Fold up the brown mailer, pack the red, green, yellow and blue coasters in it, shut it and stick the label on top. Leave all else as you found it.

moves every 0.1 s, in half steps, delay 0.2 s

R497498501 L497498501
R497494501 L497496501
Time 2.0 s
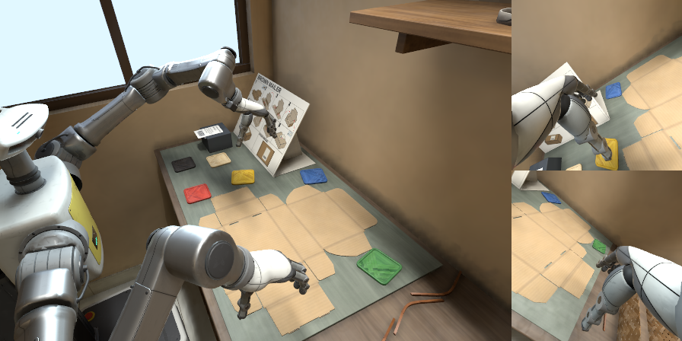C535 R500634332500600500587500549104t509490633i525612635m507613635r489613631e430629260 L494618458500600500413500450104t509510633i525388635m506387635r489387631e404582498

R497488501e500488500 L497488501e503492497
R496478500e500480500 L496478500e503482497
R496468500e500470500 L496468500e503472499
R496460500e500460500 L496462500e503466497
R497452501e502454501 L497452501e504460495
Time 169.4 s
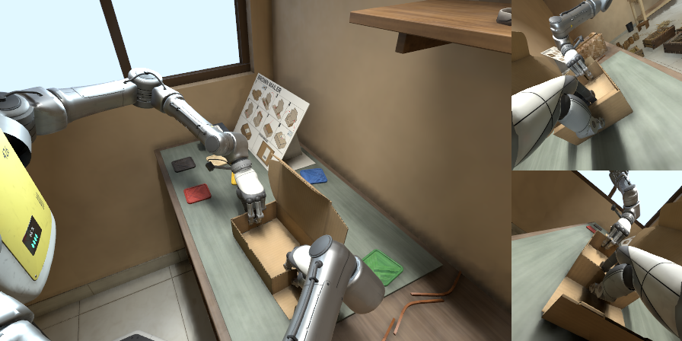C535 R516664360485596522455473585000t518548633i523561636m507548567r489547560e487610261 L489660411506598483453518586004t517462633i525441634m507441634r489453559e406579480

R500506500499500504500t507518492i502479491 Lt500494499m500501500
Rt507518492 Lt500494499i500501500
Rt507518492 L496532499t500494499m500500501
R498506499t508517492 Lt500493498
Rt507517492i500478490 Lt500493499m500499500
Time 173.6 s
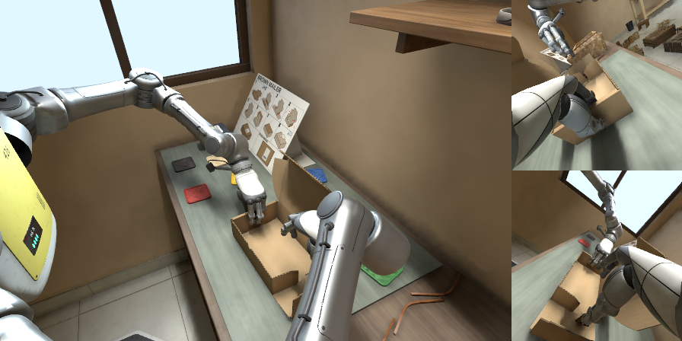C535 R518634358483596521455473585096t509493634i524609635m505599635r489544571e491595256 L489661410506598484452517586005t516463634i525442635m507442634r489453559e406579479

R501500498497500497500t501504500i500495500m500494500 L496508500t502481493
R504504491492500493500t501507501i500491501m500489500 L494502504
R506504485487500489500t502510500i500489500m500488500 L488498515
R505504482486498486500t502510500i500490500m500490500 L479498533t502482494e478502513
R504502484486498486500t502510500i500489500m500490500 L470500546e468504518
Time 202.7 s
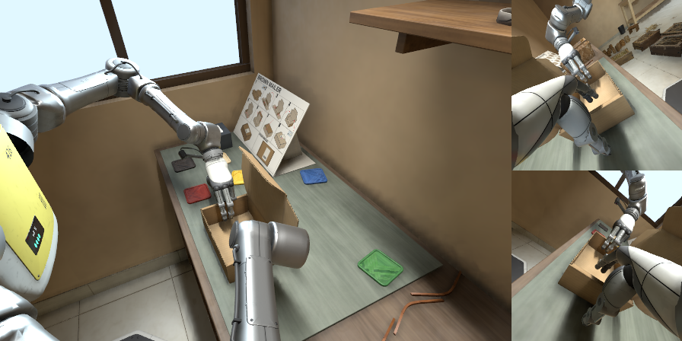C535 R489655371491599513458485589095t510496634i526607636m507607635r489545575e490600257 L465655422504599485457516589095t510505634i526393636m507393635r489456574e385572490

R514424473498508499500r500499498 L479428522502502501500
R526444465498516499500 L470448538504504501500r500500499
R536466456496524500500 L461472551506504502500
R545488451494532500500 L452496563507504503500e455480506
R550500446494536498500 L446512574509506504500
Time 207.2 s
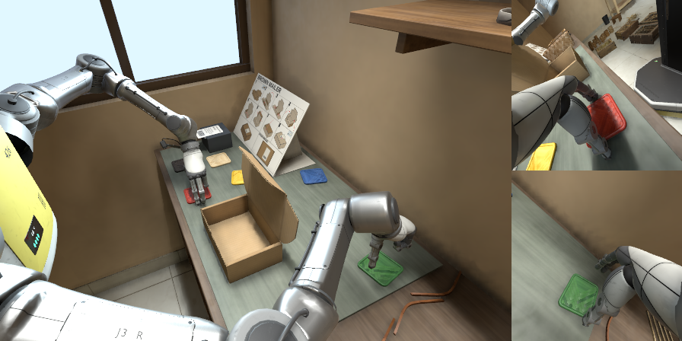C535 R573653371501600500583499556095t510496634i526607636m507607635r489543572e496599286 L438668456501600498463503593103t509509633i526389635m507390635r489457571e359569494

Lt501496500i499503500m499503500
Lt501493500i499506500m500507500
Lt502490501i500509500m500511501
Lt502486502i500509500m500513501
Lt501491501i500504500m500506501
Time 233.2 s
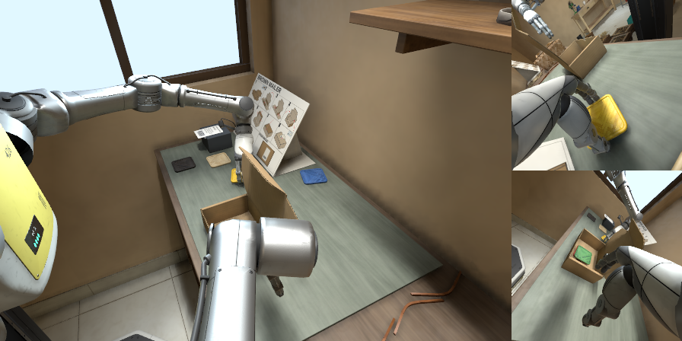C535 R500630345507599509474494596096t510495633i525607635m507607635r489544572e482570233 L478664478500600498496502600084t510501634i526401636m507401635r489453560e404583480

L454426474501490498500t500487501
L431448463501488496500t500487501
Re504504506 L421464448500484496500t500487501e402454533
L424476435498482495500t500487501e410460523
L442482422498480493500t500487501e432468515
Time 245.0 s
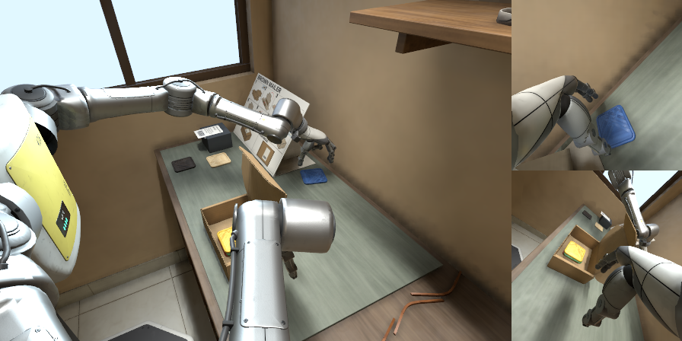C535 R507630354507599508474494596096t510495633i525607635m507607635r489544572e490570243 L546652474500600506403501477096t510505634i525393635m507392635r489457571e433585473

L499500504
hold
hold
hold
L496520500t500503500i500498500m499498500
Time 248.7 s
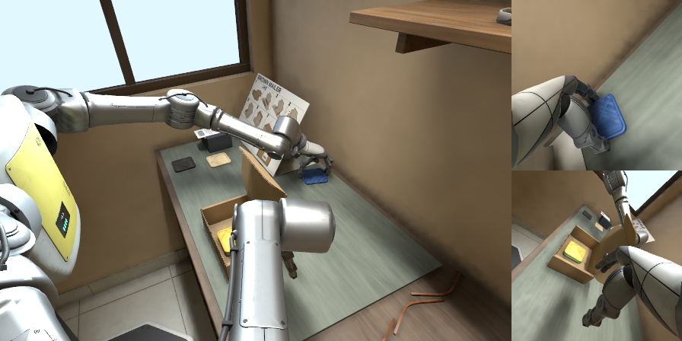C535 R507630354507599508474494596096t510495633i525607635m507607635r489544572e490571243 L546667474500600507403502476084t510499634i526401636m507399635r489455562e434593468

L481398488498502499500t500487500
L466408476t500487501e474446539
L449422465496502500500t500487501e464452544
L434434453494504500500t500487501e454462547
L426442448493504502500t500487501e451466543
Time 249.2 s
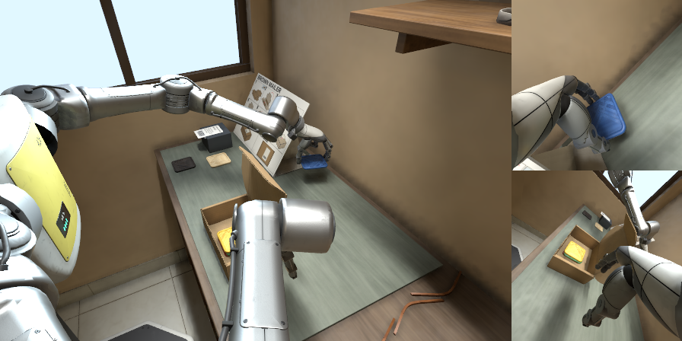C535 R507630354507599508474494596096t510495633i525607635m507607635r489544572e490570242 L542647472501600506403503477083t510499633i526401635m507399636r488453560e430582477

L421444448493504502500t500487501
L417452460495506502500t500487501
L414464478495510502500t500487501
L411476502496512500500t499487501
L406488526497514501500t499487501
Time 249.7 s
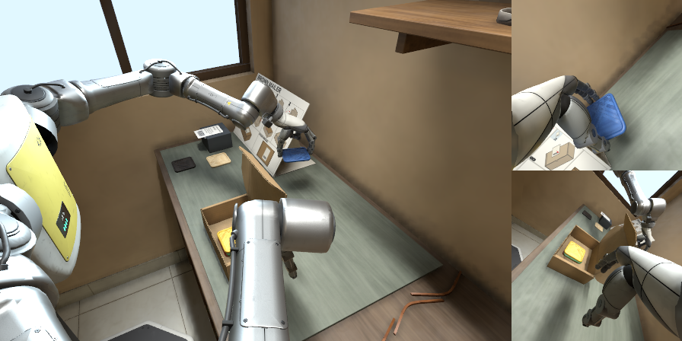C535 R507630354507599508474494596096t510495633i525607635m507607635r489544572e490571243 L524632460502600502402503480083t510500634i526401635m507399636r488453560e415574489

L403496542499514504500t499487500
L402498550499516504500t499487500m500508499e405468535
Re504500506 L400500554497516501500t499487500e399464530
L401502552497516501500t499487501
L406504543499518502500t499487501
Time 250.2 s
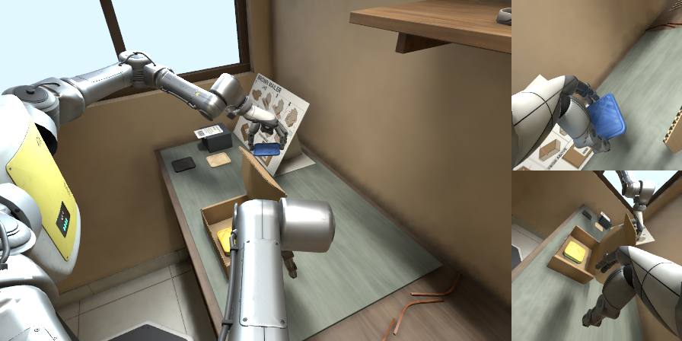C535 R507630355507599508474494596096t510495633i525607635m507607635r489544572e490570243 L500629466502600501400502493083t510500634i526401635m507399635r488453560e392568500

L416504530500522500500t499487501
L429510507500526500500t500487501
L439514485502530501500t500487501
L449514465503534499500t500487501
L453516454503538497500t500487501
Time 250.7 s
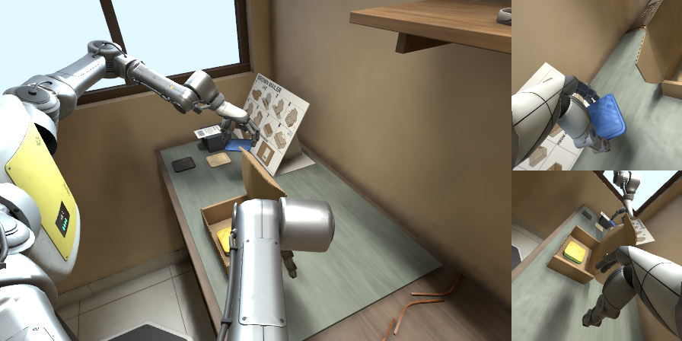C535 R507630355507599508474494596096t510495633i525607635m507607635r489544572e490570243 L477631475503600501401503511083t510500634i526401635m507399635r488453560e368560504

L455518451503538497500t500487501
L457518451501538498500t500487501
L459516450501538498500t500487501
L462516449503536497500t500487501
L469514441503534497500t500487501
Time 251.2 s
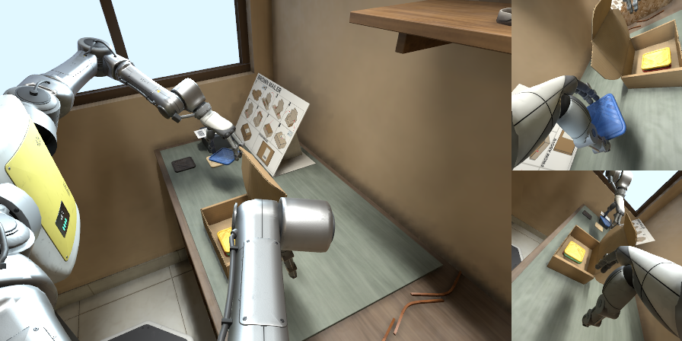C535 R507630355507599508474494596096t510495633i525607635m507607635r489544572e490570243 L465635464506600503410504543083t510500634i526401635m507399635r488453560e361558504

L483512432503532499500t500487501e532502501
L501510419503528499500t500487501e553514501
L516510408503526499500t500487501e568532500
L527508401500524500500t500487501
L532504399500522500500t500487501
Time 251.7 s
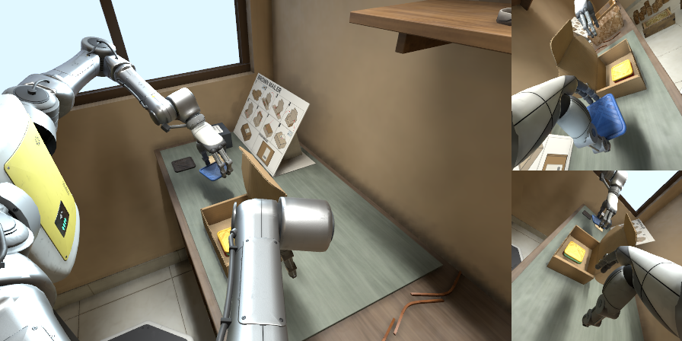C535 R507630355507599508474494596096t510495633i525607635m507607635r489544572e490570243 L460639448510599504427505569083t510500634i526401635m507399635r488453560e366559504

L533504397503520499500t500487501
L532506394503520499500t500487501
L532506394503522499500t500487501
L530504404503520499500t500487501
L518502441501512498500t500487501
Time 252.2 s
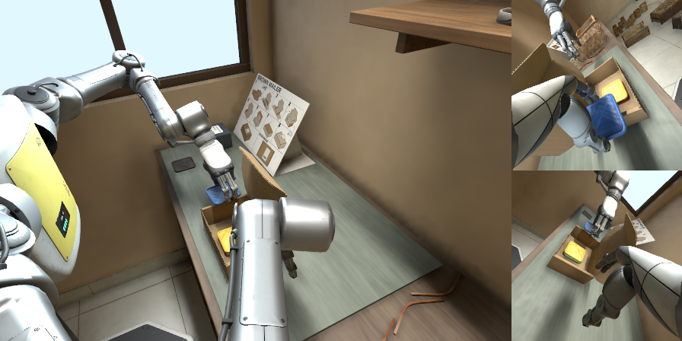C535 R507630355507599508474494596096t510495633i525607635m507607635r489544572e490570243 L468642421510599503443503582083t510500634i526401635m507399635r488453560e390571501

L504498478t500487501
L496498499t500487501
Lt500487501
L500500496500502500500t500487501
L513502460500510500500t500487501
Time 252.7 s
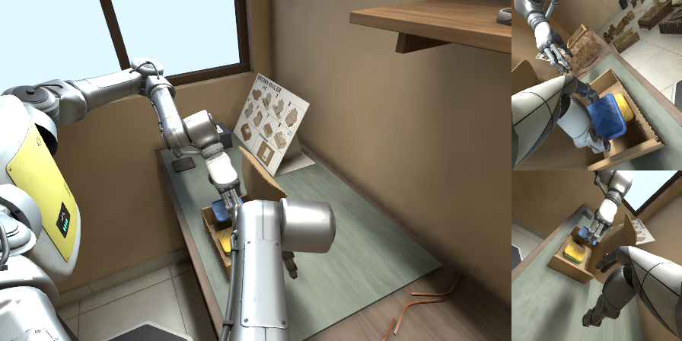C535 R507630354507599508474494596096t510495633i525607635m507607635r489544572e490570243 L473642407511599504451502587083t510500634i526401635m507399635r488453560e403575496

L524504426503516499500t500487501e574508462
L518502441t500487501
L505498476t500487500
Lt500487500
L495498502t500487501
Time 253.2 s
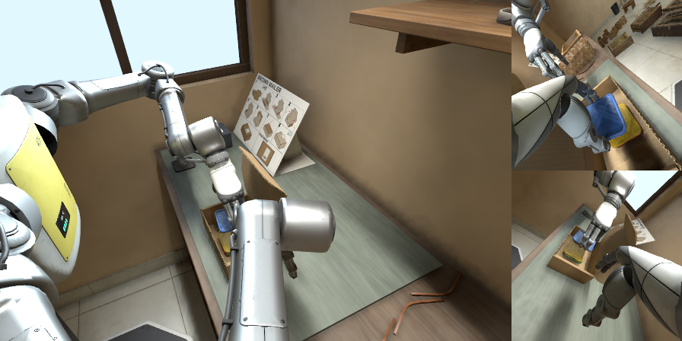C535 R507630354507599508474494596096t510495633i525607635m507607635r489544572e490570243 L477643397511599504458501591083t510500634i526401635m507399635r488453560e414577490

L497504501t500487501
L498532499497502503500t500487501
L499558497495502507500t500487501
L496566499497500507500t500487501
L496560499498500506500t500487501
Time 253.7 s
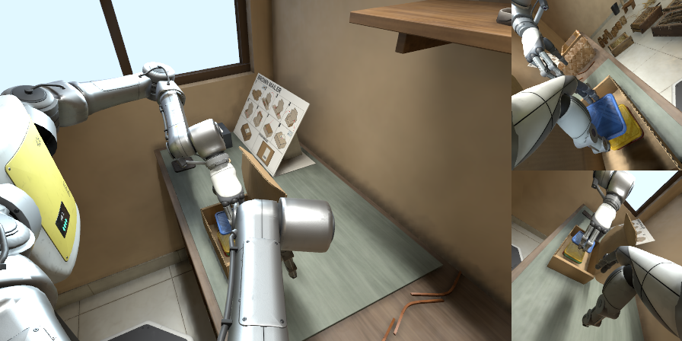C535 R507630354507599508474494596096t510495633i525607635m507607635r489544572e490570243 L477646396511599503458502591083t510500634i526401635m507399635r488453560e414579490

L496548500t500487501
L496536500t500487501
L496518500t500487501
Lt500487501
L497502501t500487500
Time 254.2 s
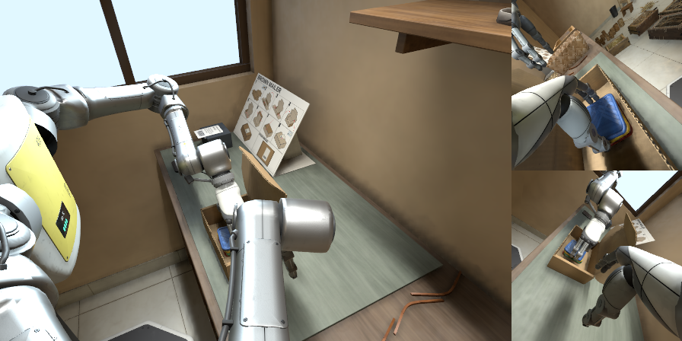C535 R507630354507599508474494596096t510495633i525607635m507607635r489544572e490570243 L476661396506600501459502591083t510500634i526401635m507399635r488453560e414588488

Lt500487500
Lt500490500i499503500m500506500
Lt500497501i500501500m500502500
Lt500500501i500499500m500499500
Lt500500501
Lt500501500i500499500m500499500
Li500499500m500499500
Lt500503500i500497500m500497500
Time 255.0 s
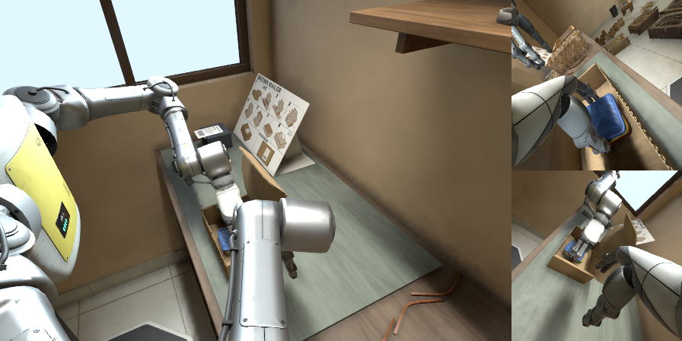C535 R507630354507599508474494596096t510495633i525607635m507607635r489544572e490570243 L476661396507600501459502591087t510502634i526400635m507398635r488453560e414589488

Lt499504500i500496500m500496500
Li500496500
Lt500501500i500496500m500497500r500502505
Lt500499500i500497500r500501505
Lr500501506
L497496501t500499500r501501506
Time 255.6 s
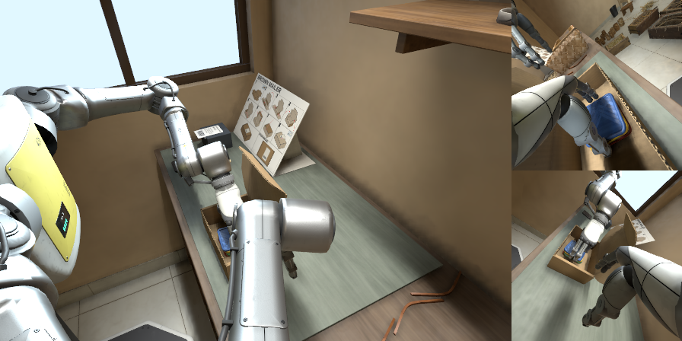C535 R507630354507599508474494596096t510495633i525607635m507607635r489544572e490570243 L476661396507600501458502591096t509506634i526394635m507393635r489454563e414589488

L497478501501500496500
L496454500503500493500r501502504
L496432505504500489500r500501502
R496496499500498500500 L495418513504502491500
R495488485499484504500 L488420532501504496500
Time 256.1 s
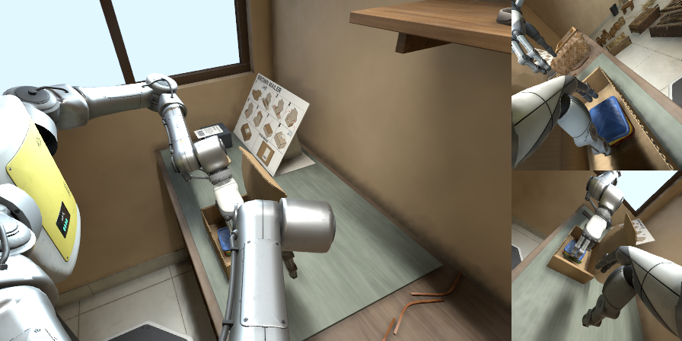C535 R507630354507599508474494596096t510495633i525607635m507607635r489544572e490570243 L476655396510599503458502591096t510505634i526393635m507392635r490456570e413587488

R493476474499470508500 L481434550498506499500
R492470469500464511500 L474448569495508502500
R490470470499462513500 L466458583493512506500
R488470470499462513500 L463464591495512509500
R490470470499464513500 L464466593495512509500
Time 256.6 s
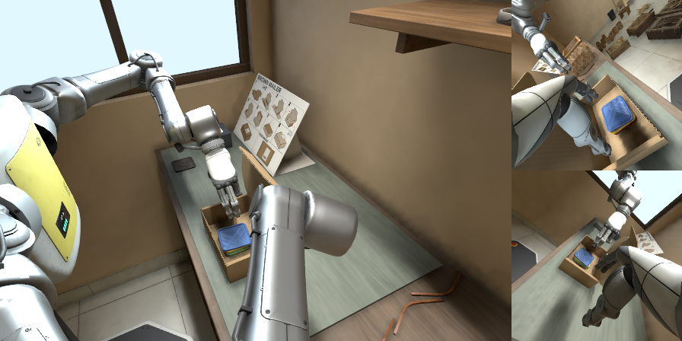C535 R506626349500600509455492589096t510495633i525607635m507607635r489544572e490568242 L472638409513599501463504593096t510505634i526393635m507392635r489457571e404569496

R495480481499476508500 L465464592493512508500
L463464591492512510500
L463464591492512510500e443484510
L463464591492512510500e448486508
L463464591493512508500e453490506
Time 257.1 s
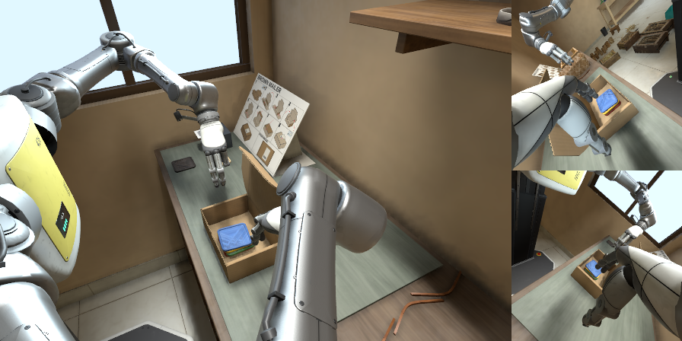C535 R504621344491599508438488578096t510495633i525607635m507607635r489544572e491567244 L463629433507600494474508596096t510505634i526393635m507392635r489457571e385554501

L466468583495512509500e464494504
L478480552495508507500
R498498499 L492492521
hold
hold
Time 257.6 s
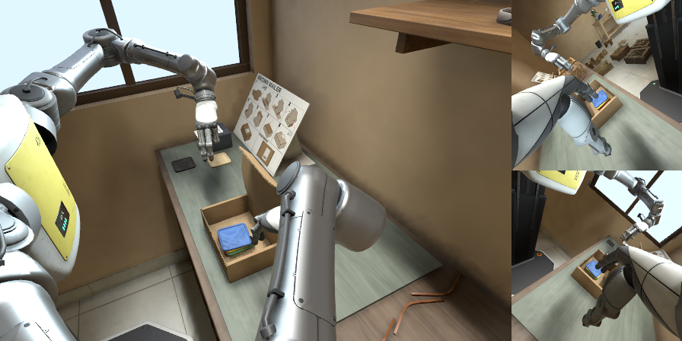C535 R504621344491599508438488578096t510495633i525607635m507607635r489544572e491567244 L455621451501599487482513597096t510505634i526393635m507392635r489457571e372551503

hold
hold
B496500500
B484501500
B468502500
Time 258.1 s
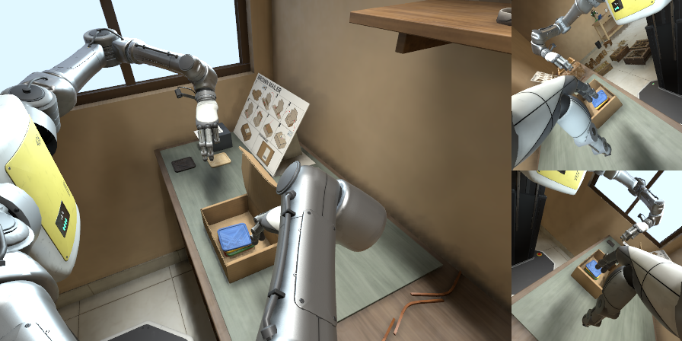C535 R504621344491599508438488578096t510495633i525607635m507607635r489544572e491567244 L455621451500599488482512598096t510505634i526393635m507392635r489457571e372552503

B455502500
B451502500
B456502500
B469502500
B486501500
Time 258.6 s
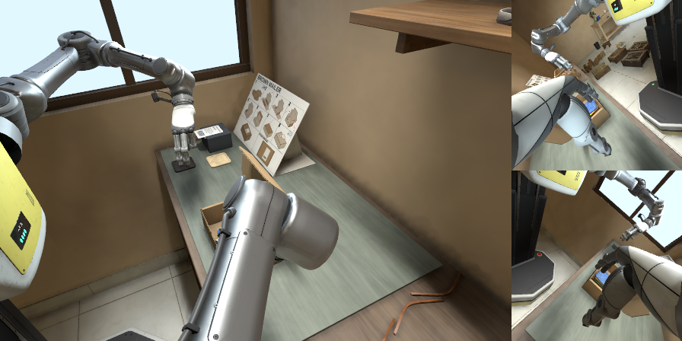C535 R485620336492599508438488578096t510495633i525607635m507607635r489544572e475567237 L435620443501599488482512598096t510505634i526393635m507392635r489457571e356551496

hold
hold
hold
hold
hold
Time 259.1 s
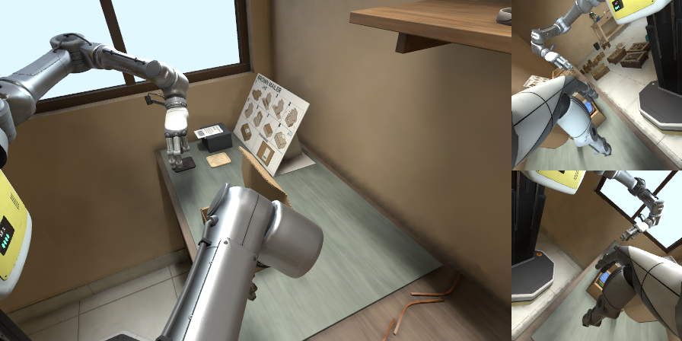C535 R482622335491599508438488578096t510495633i525607635m507607635r489544572e468568235 L433622442500599487481512597096t510505634i526393635m507392635r489457571e350552493

hold
hold
hold
hold
hold
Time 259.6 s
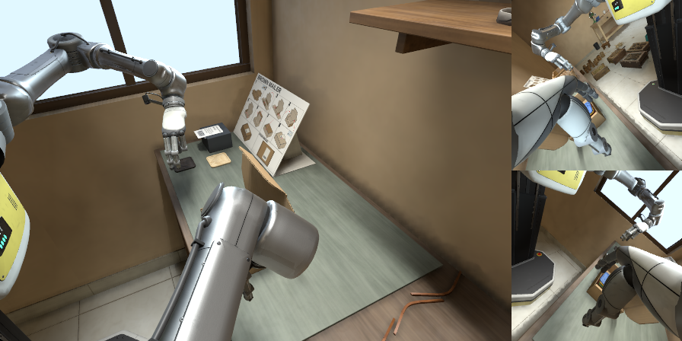C535 R481621335491599508438488578096t510495633i525607635m507607635r489544572e468567235 L432621442500599488482512598096t510505634i526393635m507392635r489457571e349552493

Li499500500m500502500
Lt500501500i497498500m499513500
Lt500503500i494497500m498543484
Lt499505499i492496499m499556458
Lm501542450
